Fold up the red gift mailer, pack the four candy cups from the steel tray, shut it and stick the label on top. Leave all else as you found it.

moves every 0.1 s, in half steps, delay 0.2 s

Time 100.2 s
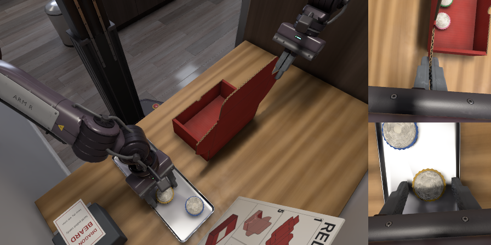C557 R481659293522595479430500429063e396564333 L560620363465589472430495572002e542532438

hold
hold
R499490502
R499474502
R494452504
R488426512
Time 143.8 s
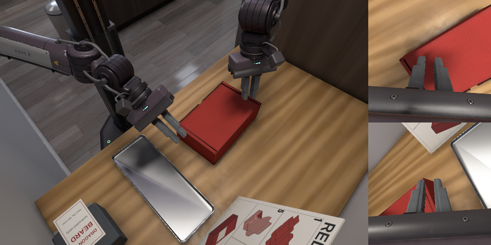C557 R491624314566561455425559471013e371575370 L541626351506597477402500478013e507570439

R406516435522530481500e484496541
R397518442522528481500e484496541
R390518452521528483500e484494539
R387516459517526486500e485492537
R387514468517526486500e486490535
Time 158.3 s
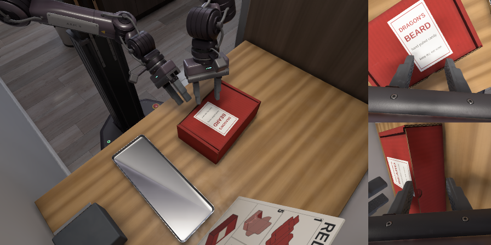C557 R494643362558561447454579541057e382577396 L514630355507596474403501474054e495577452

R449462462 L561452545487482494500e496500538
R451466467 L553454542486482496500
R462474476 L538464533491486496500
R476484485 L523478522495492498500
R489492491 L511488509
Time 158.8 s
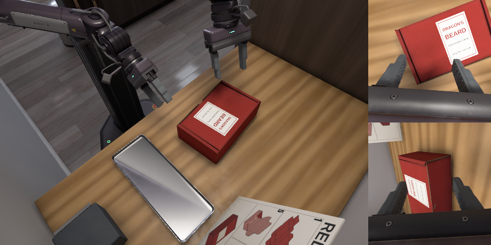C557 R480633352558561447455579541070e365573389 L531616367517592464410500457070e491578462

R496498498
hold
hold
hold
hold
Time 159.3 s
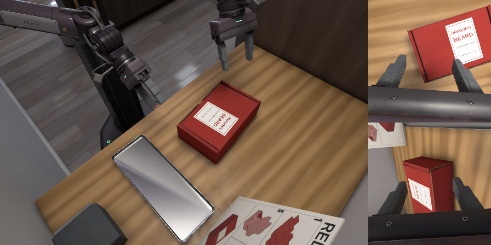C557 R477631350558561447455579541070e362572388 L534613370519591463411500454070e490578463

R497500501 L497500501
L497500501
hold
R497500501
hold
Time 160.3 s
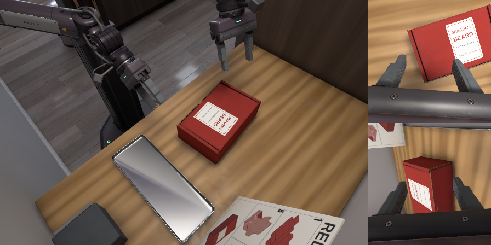C557 R477631350558561447455579541070e362572388 L534613370519591463411500454070e490578463

hold
hold
hold
hold
hold
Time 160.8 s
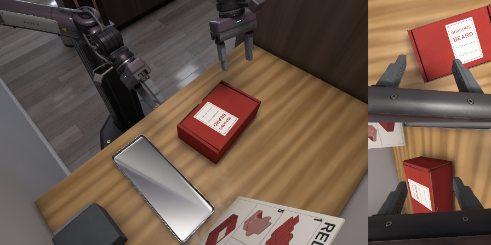C557 R477631350558561447455579541070e362572388 L534613370519591463411500454070e490578463

done
